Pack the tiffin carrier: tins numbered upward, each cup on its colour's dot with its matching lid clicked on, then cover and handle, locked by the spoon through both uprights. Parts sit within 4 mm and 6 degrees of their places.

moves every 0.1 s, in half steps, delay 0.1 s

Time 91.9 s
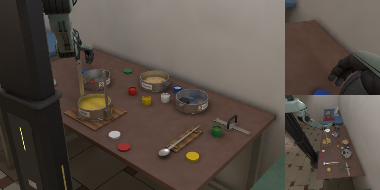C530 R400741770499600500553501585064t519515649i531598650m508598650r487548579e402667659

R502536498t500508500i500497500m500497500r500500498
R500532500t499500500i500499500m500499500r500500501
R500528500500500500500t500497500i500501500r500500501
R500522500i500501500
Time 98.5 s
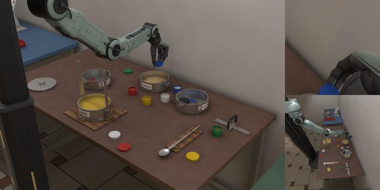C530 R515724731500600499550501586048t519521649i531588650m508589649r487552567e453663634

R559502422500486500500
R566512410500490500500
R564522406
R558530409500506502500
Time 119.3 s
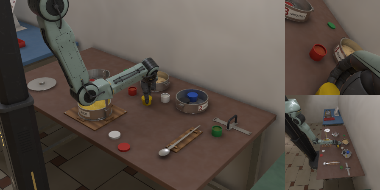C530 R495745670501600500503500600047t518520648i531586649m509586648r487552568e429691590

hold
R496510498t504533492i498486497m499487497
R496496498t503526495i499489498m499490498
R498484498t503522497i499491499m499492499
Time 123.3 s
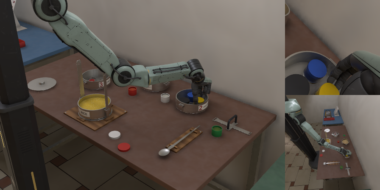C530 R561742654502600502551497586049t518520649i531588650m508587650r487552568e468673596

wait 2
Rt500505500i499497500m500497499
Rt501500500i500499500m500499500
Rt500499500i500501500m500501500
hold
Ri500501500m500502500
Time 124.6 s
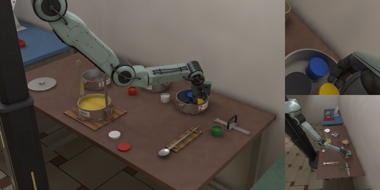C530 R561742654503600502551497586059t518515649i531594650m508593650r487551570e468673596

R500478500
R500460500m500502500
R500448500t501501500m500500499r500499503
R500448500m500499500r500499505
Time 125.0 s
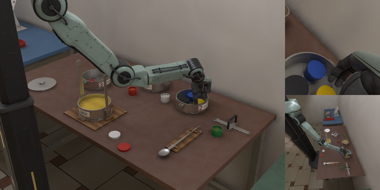C530 R561736654503600502551497586059t518516649i531594650m508595650r487550573e467674596

R500458500t501501500r500499505
R500472500r500500504
Rt500501500r500500502
R500498500
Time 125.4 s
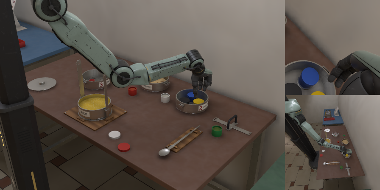C530 R561728654503600502551497586058t519517649i531594650m508594650r487549579e467674596

Rt500501500
Rr500500501
Rt500499500i500502500
Rt500493501i499509501m500505500r500498506
Rt500482501i498518501m499515501r499501528
Rt500475499i497526499m498525500r497533558
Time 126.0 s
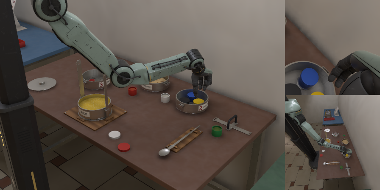C530 R561728654503600502551497586067t519513649i531601651m508597650r487547584e467674596

Rt500478498i497518499m498525500r497566557
Ri498509499m498516499r499564532
Ri499503499r500539505
Rr500521498
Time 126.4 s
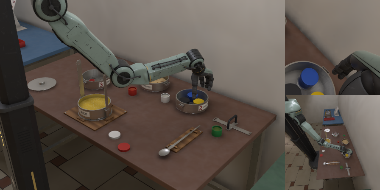C530 R561728654503600502551497586115t519488648i527623650m505625650r484612648e467674596

Ri500502499
R500500500500506502500t500507501i500495501m500497500r500497499
R500500498500518504500t500510501i500491501m500493500r500489499
R498502494498534506500t500512501i500489501m500490500r500490499
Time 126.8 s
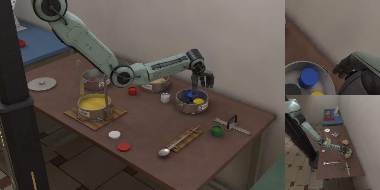C530 R561728654502600501554498584111t519492649i527621650m505624650r484620646e466674596

R499502492496550508500t500511500i500490500m500489500r500492500
R499502490495560510500t500510500i500490500m500490500r500492500
R499502488495562512500t500510500i500490500m500490500r500490500
R499502490495562512500t500510500i500490500m500490500r500490500
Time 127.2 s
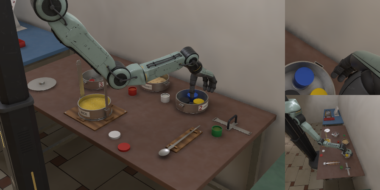C530 R561729652495600500582505557083t519506649i527607650m505610650r484608645e462677598

R499504488495564512500t500510500i500490500m500489500r500489500
R499502488493566510500t500509500i500490500m500489500r500489500
R499502488493566512500t500509500i500490500m500489500r500489500
R497502488495568512500t500508500i500489500m500489500r500490500
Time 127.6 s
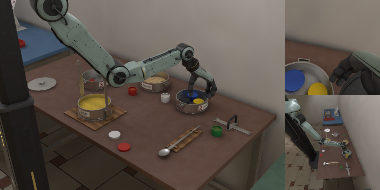C530 R560729649486599501598514510057t519518649i527593650m505596650r484594645e463675603

R497504484497572512500t500509500i500489500m500489500r500490500
R497504482503574512500t500510500i500494500m500490500r500494500
R497504482507574510500t500505500i500494500m500495500r500495500
R495504482509574511500t500504500m500495500r500496500
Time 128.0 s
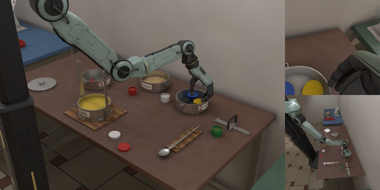C530 R559730646480597515584525452032t519530649i527581650m505582650r484582645e467671607

R493504482509576511500t500502499i500497499m500499499
R495502482509576511500t501507499i500496499m500497500
R493504482509572511500t500501500i500500499m500499500
R493504484509568511500t500503500i500499500
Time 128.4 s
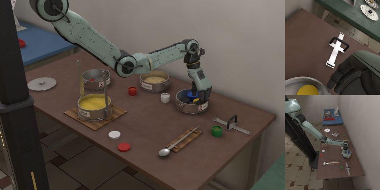C530 R558731643486594531548534419024t520535648i527577650m505579650r484579645e472666608

R495504488507556508500t500499500i500502500
R497500492506538506500t500499500
R496500494502522504500
hold
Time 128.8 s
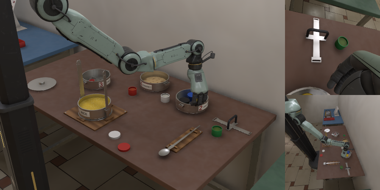C530 R557731641494591540513541410026t520534648i527578649m505579650r484579645e474664607

hold
hold
R500516500
R500532500
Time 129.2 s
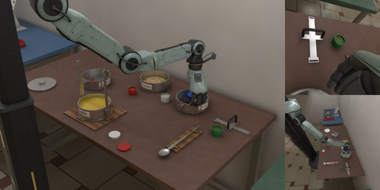C530 R557732640495592540512540409026t519534649i527579649m505579650r484579645e475664607

R500538500502500500500
R502538500
R500532500
R498522500
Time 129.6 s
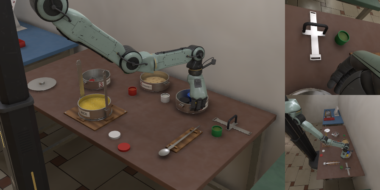C530 R557740640494591541512541410026t519534649i527579649m505579650r484579645e476662608

R498512500
hold
R500504500t500503500i500498500m500497500r500497500
Rt500505500i500497500m500495500r500496500
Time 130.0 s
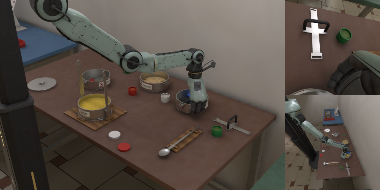C530 R557742640495591541512541410026t519533649i527579649m505579650r484579645e476662608

Rm500495500r500495500
Rt501506500i500497501m500495500r500495500
Rt501506500i500497501m500495500r500495500
Rt501507500i500495500m500495500r500495500
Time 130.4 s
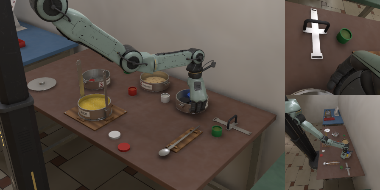C530 R557742641495591541512542410019t518536649i527575650m505572650r484573645e476662608

Rt501508499i500493499m500495500r500495500
Rt501509499i500494500m500495500r500495500
Rt502508499i500495500m500499500r500495500
Rt503507499i500495500m500501499r500495500
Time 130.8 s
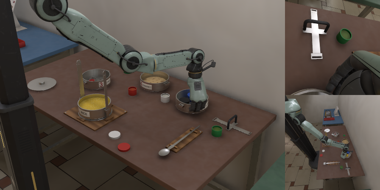C530 R557742640495591541512542410006t517542649i527568650m505567651r484567645e476663607

Rt502501500i500497500m500498500r500496500
Rt502514495i500493497m500494498r500497500
Rt503527489i499485493m501490496
Rt505536482i499480490m501489494
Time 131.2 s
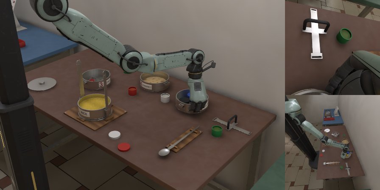C530 R557743640495591541512541409001t519546648i527565650m505566650r484561645e476662608

Rt504535483
Rm501488494r500499500
Rt504533484i499480491m501487494
hold
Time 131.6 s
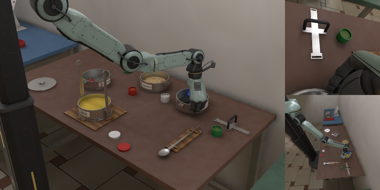C530 R557743640495592540512540409000t519548648i528565650m505567650r484561646e476662608

hold
R500484500
R500470500
R500458500
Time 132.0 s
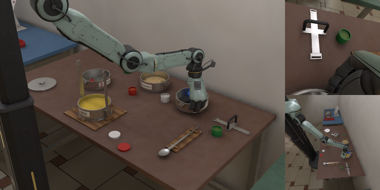C530 R557740640495592540512540409000t519548648i528565650m505567650r484561646e475663608

R500450500
R502454500
R502464500t503533485
R500480498
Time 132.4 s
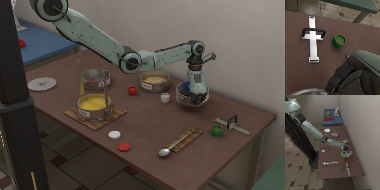C530 R557730641495592540512540409000t519548648i528565650m505567650r484561646e475664608

hold
Rr501494497
hold
R500496502
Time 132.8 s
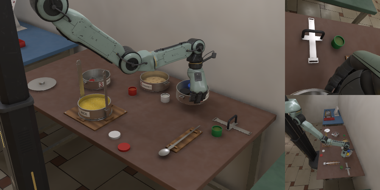C530 R557730640495592540512540409000t519548648i528565650m505566650r484558644e475664607

R493492510502494500500t502532484m501487493r500498499
R485486519504486500500
R472476534502478500500
R461468548502470500500
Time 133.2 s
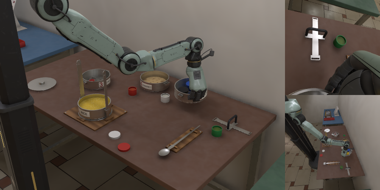C530 R552726646490592539524540412000t519548648i528565650m506566650r484558644e472666609

R456464555502464500500
R456462555502464500500
R456464555502464500500
R458464556502462500500
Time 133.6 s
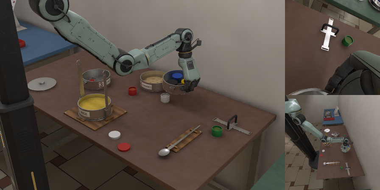C530 R544720657481592535545540420000t519548648i528565650m506566650r484558644e466669613

R456462557502464500500
R456462557502464500500
R456464557502464502500t501532485m500486493r501499500
R456464557502464502500
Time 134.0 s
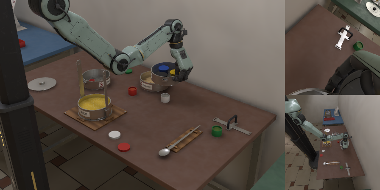C530 R532711671472592527568539438000t519548648i528565650m505566650r484558645e461669618

R456462557502464502500
R454462555502464502500
R456462557502464500500
R456462557500462500500
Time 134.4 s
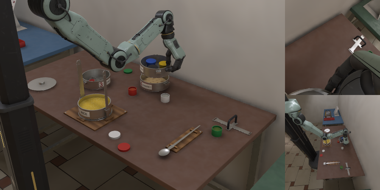C530 R522703684467593518583538459000t518548648i528565650m505566650r484559645e458668624

R456460557500464502500
R456460559502464502500
R458462560502464502500
R460460558502464502500
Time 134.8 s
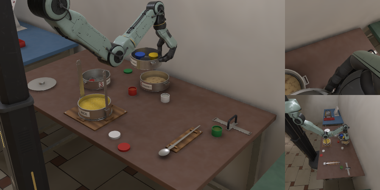C530 R513696695464593508591537481000t518547648i528565650m505566650r484559645e455665631

R460458558502464502500t500532485
R460458558502464502500
R462458560502464502500
R462458560502464500500
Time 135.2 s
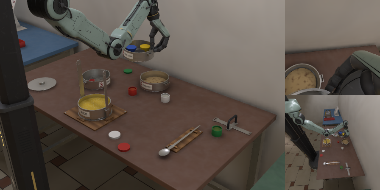C530 R505687708463593498593537507000t518547648i528565650m505566650r484559645e453659639

R462458560500464500500m502486492
R462456558500464502500
R460458558502464502500
R460458560502464502500
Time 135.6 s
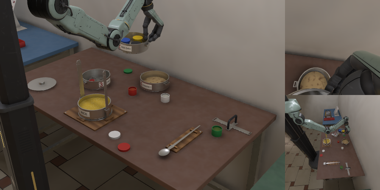C530 R496678721466593488587536533000t518547648i528564649m507566650r484559645e451652647

R462458560500464500500
R462456558500464500500
R460458556502464502500
R465460552502468502500
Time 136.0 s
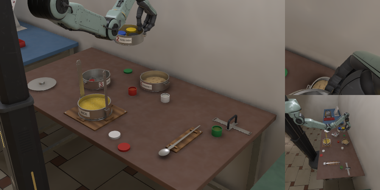C530 R487669735472593478573536558000t518547648i528564649m507566650r484559645e449642655

R474470538500476502500
R485480523500486500500
R493490510500494500500
hold
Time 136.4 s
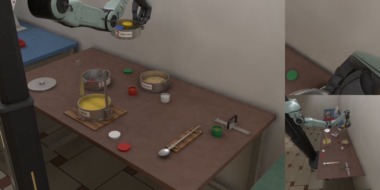C530 R484666739475594475567535565000t518547648i528564649m507566650r484559645e448636659

hold
hold
R500498498498500504500
hold
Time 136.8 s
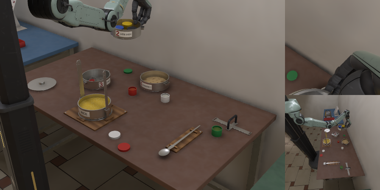C530 R484666739474593475567536565000t518547648i528564649m507566650r484559645e448636659

B496500497
B488500492
B480500486
B472501480
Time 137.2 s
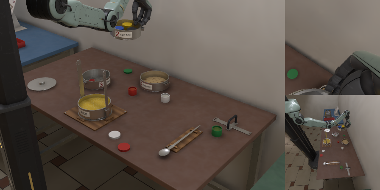C530 R483666734473593476569536563000t518547648i528564649m507566650r484559645e446636656

B465501475
R500494494 B459501472
B453501469
B448502465
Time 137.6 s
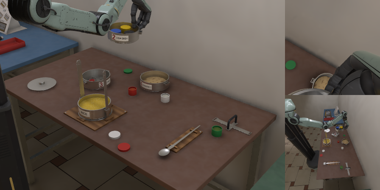C530 R482666718471593478573536558000t518547648i528564649m507566650r484559645e438636642

B444502462
B441502461
B439502460
R500498500 B439503459
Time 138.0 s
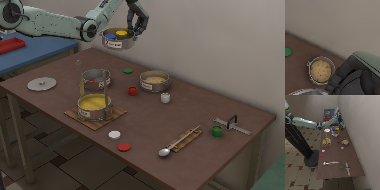C530 R476666690469593482581536547000t518547648i528564649m507566650r484559645e424636624

R500498500498500502500 B439503460
B441502462
B444502464
B447502465
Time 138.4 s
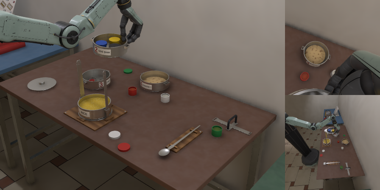C530 R468665667467593486586536537000t518547648i528564649m507566650r484559645e408636607

B452502469
B458501473
B465501478
R502500502 B472501482
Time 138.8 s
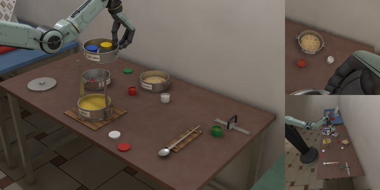C530 R460665652466593489588536530000t518547648i528564649m507566650r484559645e395636597

R502500504 B480501487
Rt500532485i498482491m499485491r500498499 B488500493
hold
hold
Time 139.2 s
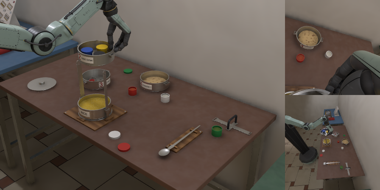C530 R457665650466593489589536528000t517547648i524565649m505565649r484558645e390635594

Ri502480491m501486492
hold
hold
Ri492489495r501497499
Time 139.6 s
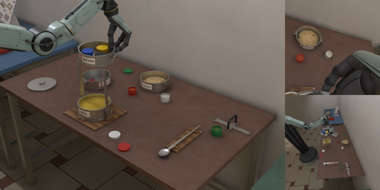C530 R458666650465593489589536528000t516546648i535560648m505565649r484560645e390635594

hold
Rt503533484i493488494r501496498
Rt505533485i497484493r500498499
R498496498
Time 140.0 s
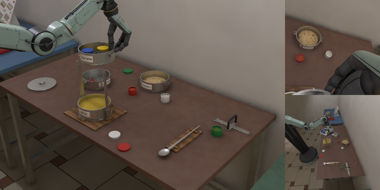C530 R458666650465593489589536528000t514546648i528563649m505564648r485558644e390635594

R496498500500502502500
R484506499500510502500t506533485i497483492m501488494r500499500
R472516500498516502500
R464526504498522502500t507534485r500499499
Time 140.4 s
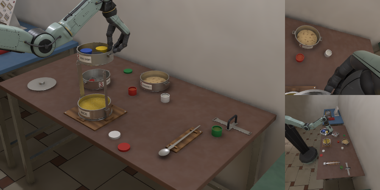C530 R454669650465593492591536520000t514546648i527563649m506564648r484558645e388639594

R465530508500524502500r500500499
R478538507498514502500
R492542503496504502500t508534484r501498499
R500544500
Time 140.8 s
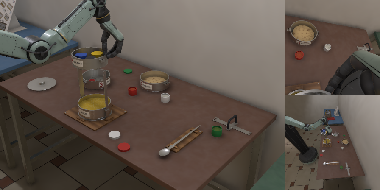C530 R450678651464593494593536511000t514546648i527563649m506564648r485558644e383645594

R502536498498500502500
R500518498498500502500t509534484r500499500
hold
hold
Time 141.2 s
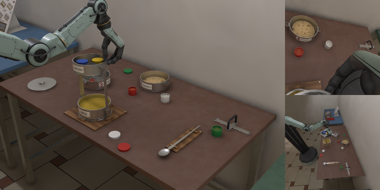C530 R450682651464593494593536511000t514546648i527563649m506564648r485558644e382647594

hold
Rt510534484
hold
R498498500502498502500
R498498502506496500500
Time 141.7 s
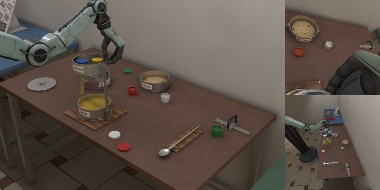C530 R450682651464593494593536512000t515546648i527563649m506564648r485558644e382647593

R500498502510494499500t511535484
R500500502510492501500
R500498502508494500500
hold
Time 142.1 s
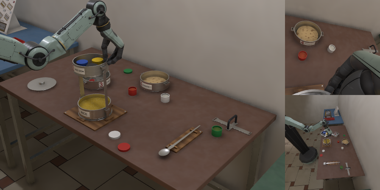C530 R450682652466594499592533519000t515546648i527563649m506564648r485558644e381651591

hold
hold
Rt512535483
R500498500
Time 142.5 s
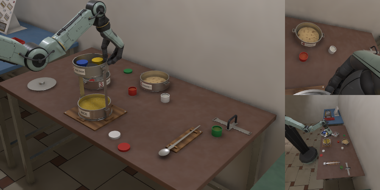C530 R450682652466594499592533519000t515546648i527563649m506564648r485558644e381651591

R500502500502500504500
R500506500
R500510498502502502500
R498512498
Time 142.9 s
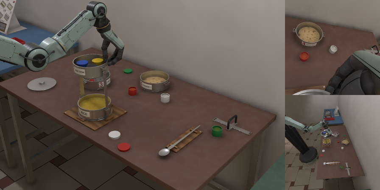C530 R450685652466594501592534518000t516546648i527563649m506564648r485558644e381652590

R498514500
R500514500
hold
hold
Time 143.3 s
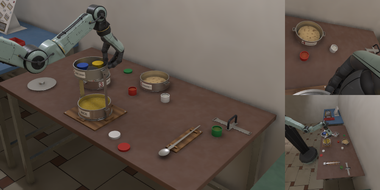C530 R450687652466594501592534518000t516546648i527563649m506564648r485558644e381653590

Rt512535483m500489495
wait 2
R498502500
R498522500502498502500
R498546500
